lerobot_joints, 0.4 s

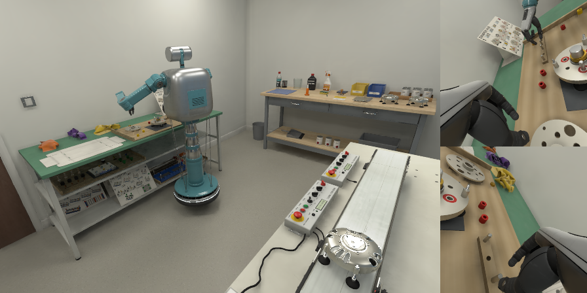R joints 63 21 -81 73 62 -43 3, 537 -35 88, 0 0 -100, 64 77 0, 12, tips 15 27 125, 15 66 126, 6 43 74. L joints 28 56 -22 92 79 -66 -34, 478 356 165, 0 0 -100, -71 71 0, 12, tips 16 -27 124, 16 -66 125, 6 -44 75. Torso joints 411. Base. Camera -1754 1025 739, 72 -56 -41, -63 -78 -4
{"right_j1.pos": 62.9, "right_j2.pos": 21.1, "right_j3.pos": -81.2, "right_j4.pos": 72.8, "right_j5.pos": 62.0, "right_j6.pos": -42.5, "right_j7.pos": 2.9, "right_grip.pos": 13, "right_thumb_x.pos": 14.9, "right_thumb_y.pos": 27.4, "right_thumb_z.pos": 124.7, "right_index_x.pos": 15.5, "right_index_y.pos": 66.0, "right_index_z.pos": 125.8, "right_middle_x.pos": 6.4, "right_middle_y.pos": 43.3, "right_middle_z.pos": 74.1, "left_j1.pos": 28.1, "left_j2.pos": 55.9, "left_j3.pos": -22.2, "left_j4.pos": 92.3, "left_j5.pos": 79.1, "left_j6.pos": -65.7, "left_j7.pos": -33.8, "left_grip.pos": 13, "left_thumb_x.pos": 15.6, "left_thumb_y.pos": -27.3, "left_thumb_z.pos": 124.5, "left_index_x.pos": 15.5, "left_index_y.pos": -65.9, "left_index_z.pos": 125.1, "left_middle_x.pos": 6.2, "left_middle_y.pos": -43.5, "left_middle_z.pos": 74.6, "t1.pos": 411.1, "forward.pos": 0.0, "left.pos": 0.0, "turn_left.pos": 0.0}

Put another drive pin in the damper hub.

{"right_j1.pos": 63.0, "right_j2.pos": 20.5, "right_j3.pos": -82.7, "right_j4.pos": 71.2, "right_j5.pos": 62.5, "right_j6.pos": -40.7, "right_j7.pos": 2.6, "right_grip.pos": 13, "right_thumb_x.pos": 15.1, "right_thumb_y.pos": 27.8, "right_thumb_z.pos": 124.6, "right_index_x.pos": 15.4, "right_index_y.pos": 66.2, "right_index_z.pos": 125.8, "right_middle_x.pos": 6.4, "right_middle_y.pos": 43.2, "right_middle_z.pos": 74.1, "left_j1.pos": 28.2, "left_j2.pos": 56.0, "left_j3.pos": -22.2, "left_j4.pos": 92.3, "left_j5.pos": 79.1, "left_j6.pos": -65.8, "left_j7.pos": -33.8, "left_grip.pos": 12, "left_thumb_x.pos": 15.5, "left_thumb_y.pos": -27.4, "left_thumb_z.pos": 124.5, "left_index_x.pos": 14.5, "left_index_y.pos": -66.1, "left_index_z.pos": 125.6, "left_middle_x.pos": 6.1, "left_middle_y.pos": -43.5, "left_middle_z.pos": 74.7, "t1.pos": 410.3, "forward.pos": 0.0, "left.pos": -0.1, "turn_left.pos": 0.0}
